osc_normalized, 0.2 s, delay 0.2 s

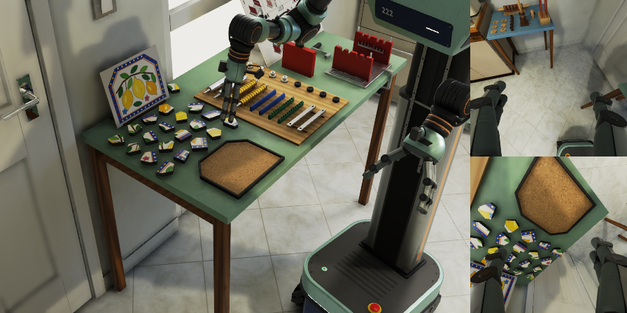R 443 -350 202, 24 -7 -97, 59 80 9, 126, tips 0 -75 146, 12 74 147, -12 74 147. L 470 249 300, 71 1 -70, -6 -100 -8, 126, tips 0 75 145, 12 -74 147, -12 -74 147. Base. Camera 1352 705 1130, -52 -58 -63, -75 66 2

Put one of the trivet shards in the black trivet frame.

[0.008, -0.069, -0.015, -0.017, 0.009, -0.055, -1.00, 0.000, 0.000, 0.000, 0.000, 0.000, 0.000, 0.000, 0.000, 0.000, 0.000, 0.000, 0.000, 0.000, 0.000, 0.000, -1.00, 0.000, 0.000, 0.000, 0.000, 0.000, 0.000, 0.000, 0.000, 0.000, 0.000, 0.000, 0.000]
